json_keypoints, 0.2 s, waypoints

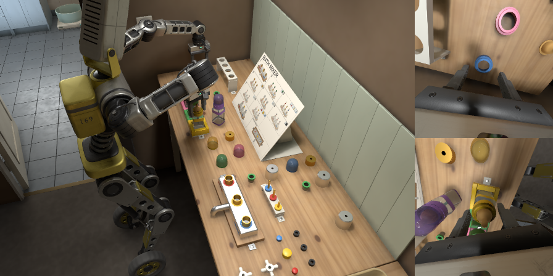R 386 -18 118, 0 0 -100, -96 -28 0, 60. L 582 417 69, 0 0 -100, -100 8 0, 66. Base. Camera -34 -1116 1076, 28 66 -69, 91 -41 -3
{"right": {"points": [385.6, -17.7, 237.6, 424.0, -7.0, 117.6, 347.5, -29.2, 117.6]}, "left": {"points": [582.2, 417.2, 188.8, 539.1, 421.0, 68.8, 625.1, 413.7, 68.7]}, "base": [0.0, 0.0, 0.000]}

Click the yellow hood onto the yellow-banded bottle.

{"right": {"points": [385.5, -17.6, 239.1, 424.1, -7.3, 119.2, 347.4, -28.8, 119.1]}}
